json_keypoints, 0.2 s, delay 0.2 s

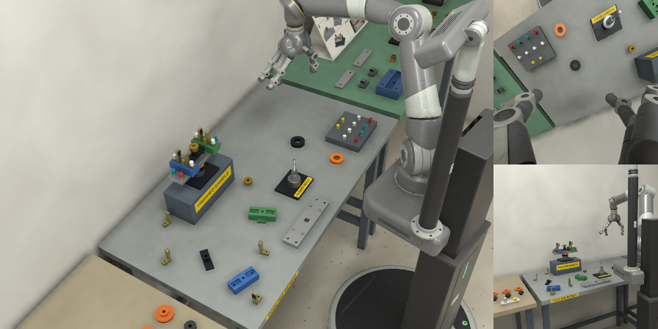R 623 -69 330, 0 0 -100, 32 95 0, 118, tips 0 -74 176, 30 122 159, 0 67 178, -30 122 159. Base. Camera -455 1213 1494, 53 -49 -69, -72 -69 -6
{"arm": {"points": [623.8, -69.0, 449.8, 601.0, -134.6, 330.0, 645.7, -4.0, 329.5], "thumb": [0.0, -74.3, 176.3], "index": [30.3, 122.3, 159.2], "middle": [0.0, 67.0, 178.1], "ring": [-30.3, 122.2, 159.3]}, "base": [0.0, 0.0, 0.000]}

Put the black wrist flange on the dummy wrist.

{"arm": {"points": [623.3, -68.7, 399.3, 605.5, -120.1, 279.4, 640.5, -17.7, 279.1], "thumb": [0.0, -62.3, 175.3], "index": [30.3, 125.4, 156.2], "middle": [0.0, 47.0, 177.9], "ring": [-30.3, 125.4, 156.2]}}
